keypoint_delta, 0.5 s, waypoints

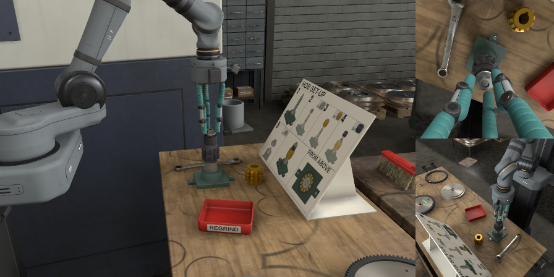R -3 362 1033, 0 100 0, 97 0 -25, 30. Base. Camera 538, -1 36 93, 100 2 0

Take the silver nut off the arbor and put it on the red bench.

R500500500526500502474500493
